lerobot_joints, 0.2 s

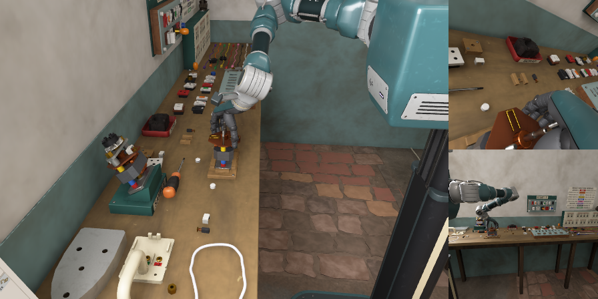R joints 94 46 -124 128 -134 92 -40, 433 -189 897, 0 0 -100, 65 -76 0, 82, tips 15 0 125, 21 96 126, 4 97 125, -13 94 121, -28 94 107. Torso joints 733. Base. Camera 346 686 1375, 9 -86 -51, -99 -10 0
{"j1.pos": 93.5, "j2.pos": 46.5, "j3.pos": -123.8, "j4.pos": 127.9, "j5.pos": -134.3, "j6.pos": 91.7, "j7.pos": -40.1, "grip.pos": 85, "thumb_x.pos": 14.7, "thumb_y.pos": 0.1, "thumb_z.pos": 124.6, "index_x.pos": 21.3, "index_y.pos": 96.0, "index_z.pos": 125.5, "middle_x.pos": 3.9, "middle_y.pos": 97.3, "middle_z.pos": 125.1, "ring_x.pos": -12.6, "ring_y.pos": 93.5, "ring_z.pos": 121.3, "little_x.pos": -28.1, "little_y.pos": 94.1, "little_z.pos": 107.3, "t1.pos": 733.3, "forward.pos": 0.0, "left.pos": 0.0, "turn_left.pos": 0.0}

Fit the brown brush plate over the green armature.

{"j1.pos": 93.6, "j2.pos": 46.5, "j3.pos": -123.8, "j4.pos": 128.0, "j5.pos": -134.3, "j6.pos": 91.7, "j7.pos": -40.1, "grip.pos": 70, "thumb_x.pos": 14.7, "thumb_y.pos": 6.1, "thumb_z.pos": 125.6, "index_x.pos": 21.3, "index_y.pos": 93.0, "index_z.pos": 126.5, "middle_x.pos": 3.9, "middle_y.pos": 96.3, "middle_z.pos": 125.1, "ring_x.pos": -12.6, "ring_y.pos": 92.5, "ring_z.pos": 121.3, "little_x.pos": -28.0, "little_y.pos": 94.1, "little_z.pos": 107.3, "t1.pos": 733.3, "forward.pos": 0.0, "left.pos": 0.0, "turn_left.pos": 0.0}
